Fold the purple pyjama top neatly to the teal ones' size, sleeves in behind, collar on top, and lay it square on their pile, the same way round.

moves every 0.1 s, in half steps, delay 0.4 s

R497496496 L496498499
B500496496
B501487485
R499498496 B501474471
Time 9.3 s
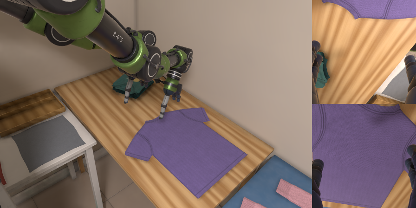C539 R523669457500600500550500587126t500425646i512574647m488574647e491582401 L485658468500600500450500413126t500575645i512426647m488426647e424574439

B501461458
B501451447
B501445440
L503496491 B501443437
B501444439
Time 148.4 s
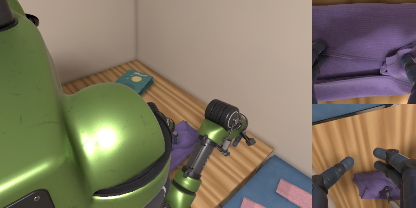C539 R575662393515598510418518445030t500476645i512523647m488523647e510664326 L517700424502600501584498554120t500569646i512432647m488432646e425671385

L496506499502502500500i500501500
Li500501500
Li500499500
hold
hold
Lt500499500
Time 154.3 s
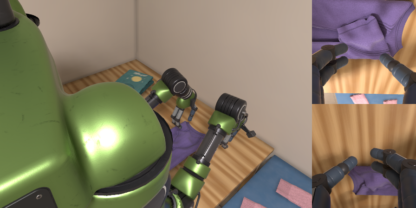C539 R577669407500600507424505435020t500481646i512518646m488518646e517659334 L539673438504600495580499560049t500534646i512467647m488468647e455662400

B463536501
B469529501
B480518500
hold
hold
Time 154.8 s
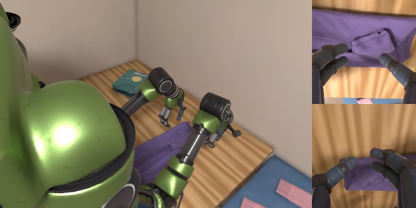C539 R561669408500600507424505435020t500481646i512518646m488518646e501659335 L523672439504600495580500560049t500534646i512467647m488468647e439662401

hold
hold
hold
hold
hold
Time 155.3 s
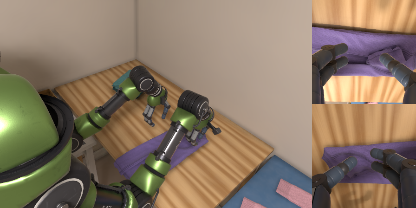C539 R549669409501600507424505435020t500481646i512518646m488518646e489659336 L511673440505600495580499560049t500534646i512467647m488468647e427662401

hold
hold
hold
hold
hold
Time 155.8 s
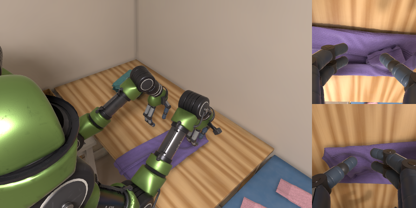C539 R548669409501600507424505435020t500481646i512518646m488518646e489659336 L510672440505600495580499560049t500534646i512467647m488468647e427662401

hold
hold
R500500502 L502500502t500493500i500507500m500507500
R503500506 L507500505t500488500i500512500m500512500
R509502515498500502500 L517500513498498500500t500488500i500512500m500512500
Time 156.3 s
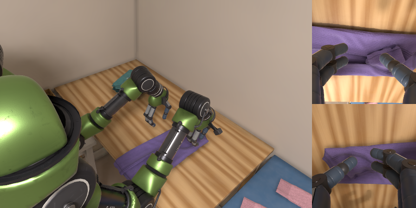C539 R549669409501600507424505435020t500481646i512518646m488518646e489659336 L511672440505600495580499560049t500534646i512467647m488468647e427662401

R512504524499500504500 L528502520t500499500i500501500m500501500
R520508535499502506500 L542504529496498503500t500491497i500507498m500508498
R526510542499502506500 L551506538494498503500t500496500i500504500m500504500
R529512548497502509500 L558506543494496503500t500490497i500508498m500509498
R531512551497502509500 L561508546494496503500t500481492i500515495m500515494
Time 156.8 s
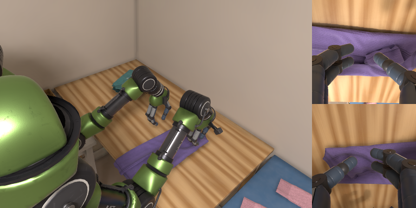C539 R550670411500600507424504435020t500481646i512518646m488518646e490659337 L512673441504600494580500560028t500523646i512477647m488478647e428661402

R532512553497502509500 L563508546494496503500t500499500i500501500m500502500
R532514553497502509500 L563508548494496501500t500506503i500497502m500496502
R530514554497502509500 L565506546494496501500
R530514554499500508500 L565506548494496501500
R530512554499500508500 L565506548494496503500
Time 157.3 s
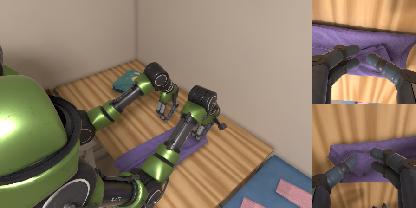C539 R555672419495600505423499436020t500481646i512518646m488518646e495654343 L522674448502600491579504562003t500509641i512488643m488489643e436656407

R532512553499502508500 L563508548494496503500
R532512553497502509500 L563508546496496503500t500501500m500499500
R531512551 L560506544496496501500
R527512548499502506500 L554504539496496501500
R523510539 L546504533
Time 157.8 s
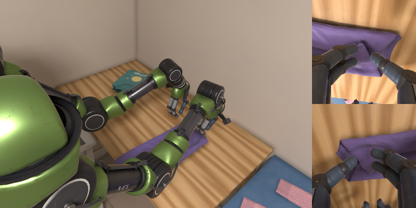C539 R560675429489599504423494436020t500481646i512518646m488518646e501645351 L534676456500599487577508563019t500518645i512482646m488483646e447646414

R515506528499502504500 L533502525498498500500
R509502519 L523500516
R504500510500500502500
R501498504
hold
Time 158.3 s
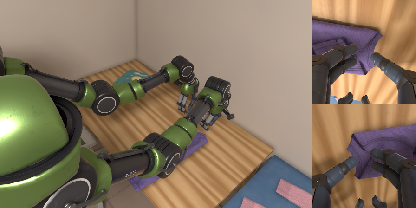C539 R566678439484599502423489437020t500481646i512518646m488518646e507634359 L546678465499599483575512565020t500519645i512482646m488482647e457631421

hold
L498498498
hold
L498500498
R498508498e503504504 L498508498e505502503
R498524498e503520504 L498524498e505518503
R498546498e503538504 L498544498e505536503
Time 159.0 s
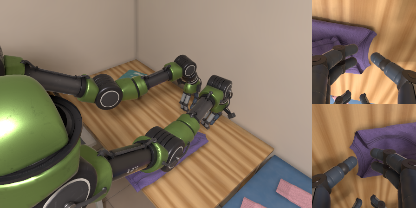C539 R567678441483598502423488437020t500481646i512518646m488518646e509629361 L548678467499599483575512565020t500519645i512482646m488482647e460626423

R498560498e502550502 L498558498e503548504
R498564498e502554502 L498564498e503552504
R498558498e502554502 L498558498e503552504
R497542496e503546504 L496544499e505544503
hold
hold
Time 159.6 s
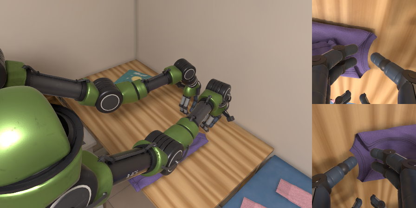C539 R567684441483598502423488437020t500481646i512518646m488518646e509634361 L548684467499599483575512565020t500519645i512482646m488482647e460631423

L498500498
R498500498
hold
hold
hold
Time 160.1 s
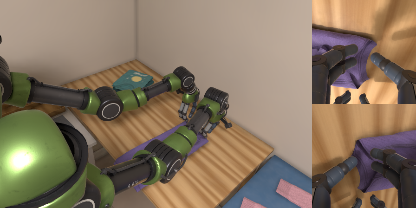C539 R567692441483598502423488437020t500481646i512518646m488518646e509643361 L548692467499599483575512565020t500519645i512482646m488482647e460640423

R498500498 L498500498
R498502498 L498504498
R498508498 L498508498
R498514500 L498514498
R498518500 L500518498
R498520500 L500520498
R498520500 L500520500
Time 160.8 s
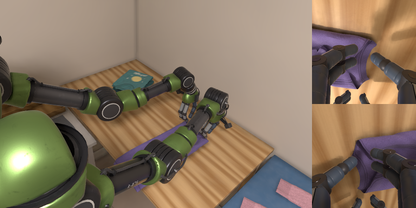C539 R567692441483598502423488437020t500481646i512518646m488518646e509643361 L548692467499599483575512565020t500519645i512482646m488482647e460640423

R498520500 L500520500
R498520498 L500520500
R498520498 L500520500
R498516498 L498516498
R498512498 L498512498
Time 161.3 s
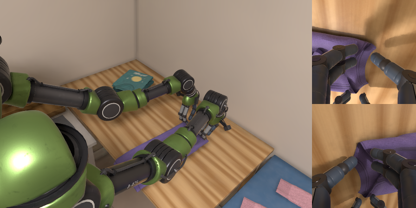C539 R567696441483598502423488437020t500481646i512518646m488518646e509643361 L549696467499599483575512565020t500519645i512482646m488482647e460639423

hold
hold
hold
hold
R500500498
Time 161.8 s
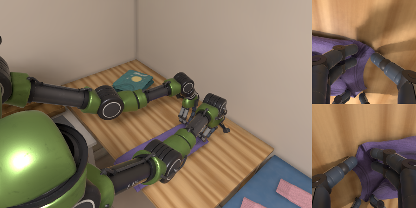C539 R567699442483598502423488437020t500481646i512518646m488518646e509643361 L549699467499599483575512565020t500519645i512482646m488482647e460639423

R500502498 L498500498
L498502498
R498502498
R498502498
Ri500500501 L496502499
L495504497
R495504497
R493504495t500503499i500498499m500499500 L493504495t500496499i500503499m500503499
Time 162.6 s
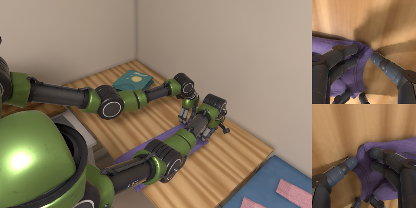C539 R567700442483598502423488437020t500481646i512518646m488518646e509643361 L549700467499599483575512565020t500519645i512482646m488482647e460638423

Rt500509497i500493498m500494499 L493504493t500486494i500511496m500511496
R493502493t500517493i500487495m500488496 L491502493t500476488i500519492m500519492
R493500493t500524488i500481492m500481492 L493502495t500473484i500523490m500523490
R493500493t500526485i500478490m500478490 L493500495t500480488i500518492
R493502493t500518489i500483492 L493500495t500487493i500514494
Rt500515492 L493502493t500488494i500514494m500512495
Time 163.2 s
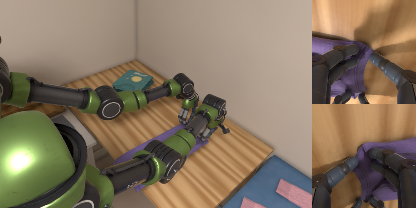C539 R567700441483599502423488437016t500484645i512516646m488517646e509644361 L549700467499599483575512565013t500515644i512485645m488485645e460639423

R493502495i500484493m500487494 L493502493t500488495
R493502495t500515491 L493502493t500487494i500513494m500513494
R493502493t500515491i500484493m500486493 Lt500487493i500514494m500514494
R493504493 L493502495t500486492m500515493
Rm500486493 Li500515492
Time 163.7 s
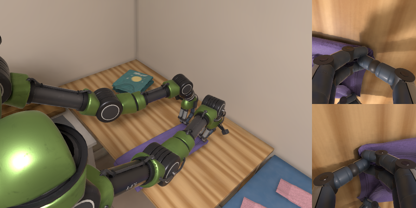C539 R566700441483598502423488437000t500500638i512505642m488503641e508645360 L548701466499599483575512565000t500499636i512497641m488497641e459641422

Rt500516490i500484492m500486493 L495504497t500485491i500515492m500515492
R498504498 Lm500515492
Rm500485492 Lt500484490
R498504498
Lm500516491
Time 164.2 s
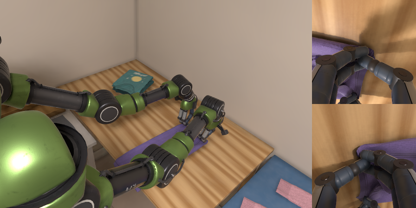C539 R565701440483599502423488437000t500501638i512503642m488503642e507647360 L547701466499599483575512565000t500499638i512499642m488498642e458643422

Li500515492
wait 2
R497502496 L495502497
R497498496 L495498497
R495492495502500498500 L493492495500500498500
R495486495i500484492 L493484495502500498500
R493480493503500495500 L491478493
R490476492t500517490 L491474493503500495500
R490476492503500495500 L488474492
